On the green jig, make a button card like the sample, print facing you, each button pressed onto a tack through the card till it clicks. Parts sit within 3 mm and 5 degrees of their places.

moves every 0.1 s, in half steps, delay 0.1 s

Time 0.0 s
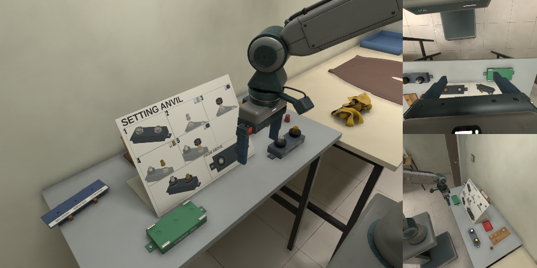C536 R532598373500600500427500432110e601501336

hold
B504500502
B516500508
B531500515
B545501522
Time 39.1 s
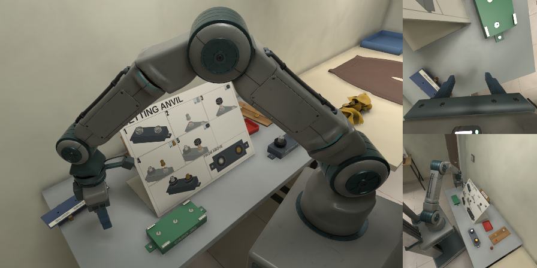C536 R433642366501600500540500409072e507532360

R431510547500462503500
R433508552501462501500
R434510550500464500500
R434512553499466501500
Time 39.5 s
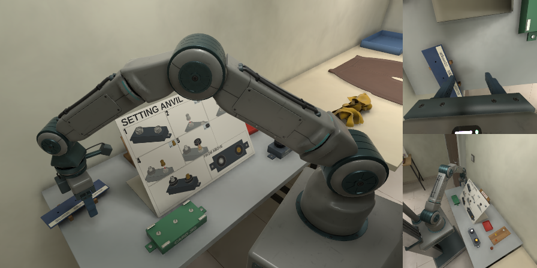C536 R419644376501600500564500423072e498544367

R438514549499472501500
R448512542501484501500
R465514527501494501500
R482514516
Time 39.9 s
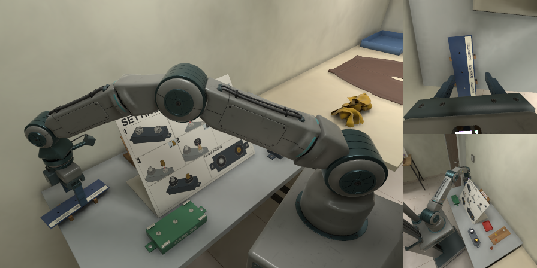C536 R406646385501600500576500435072e490560374

R492512509
hold
hold
hold
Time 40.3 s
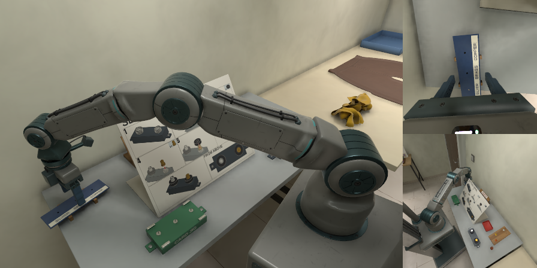C536 R405649387500600500576500435072e488565375

hold
hold
R500510500
R500522500
R499528501
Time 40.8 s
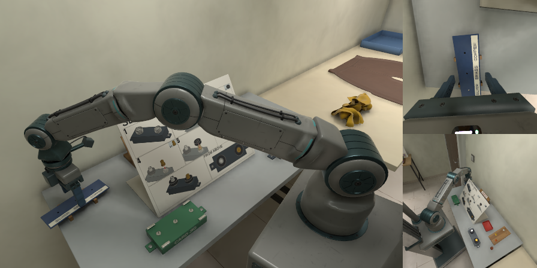C536 R405650387500600500576500435072e488565375

R500524503
R501516501
R500510500
hold
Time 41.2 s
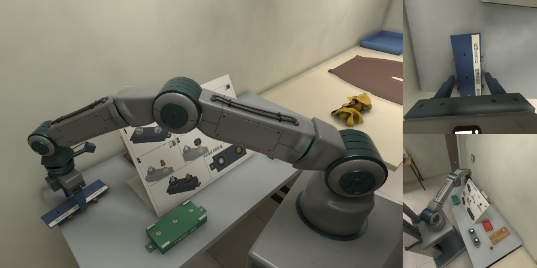C536 R405654387500600500576500435072e487568375

R500502500
hold
R501500501500500500460
R500500500500500500460
R500500500500500500460
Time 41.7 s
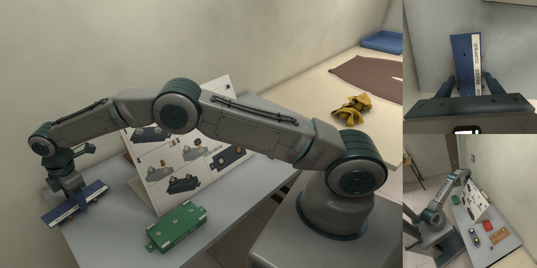C536 R405655387500600500576500435060e487568375

R500500500500500500490
R500498500500500500490
R500498500500500500490
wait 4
R503490500
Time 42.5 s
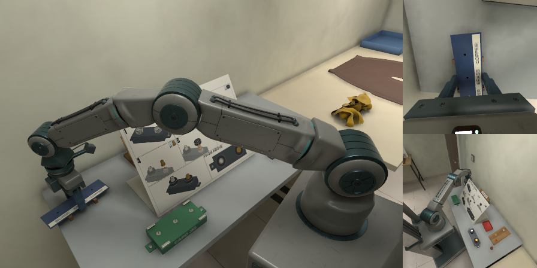C536 R405655387500600500576500435059e487568375

R503478497
R511464483
R525460463
R542466437
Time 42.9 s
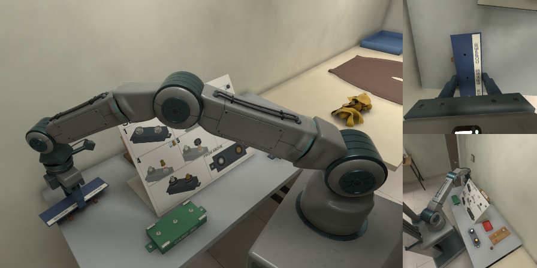C536 R406650385500600500576500435059e488564374

R556474417
R561486406499506499500e535424447
R565492405499510499500
R573496412500512500500
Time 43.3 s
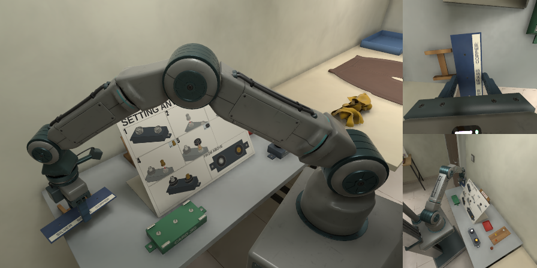C536 R418645367500600500574500433059e495548366

R584496423500512500500
R596498442499512499500
R604498462499512499500
R610498490499510499500
